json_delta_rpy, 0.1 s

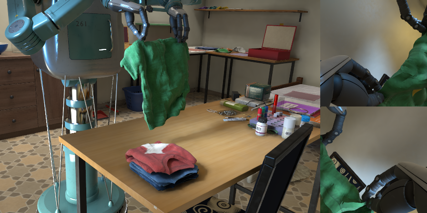R 520 -31 381, 28 12 -95, 88 36 30, 0, tips 14 48 121, 26 52 124, 4 56 124. L 516 149 370, 29 -9 -95, -90 30 -31, 0, tips 18 -43 122, 22 -57 125, 5 -55 123. Base. Camera 1319 -619 440, -73 63 -28, 64 77 4

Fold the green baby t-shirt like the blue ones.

{}
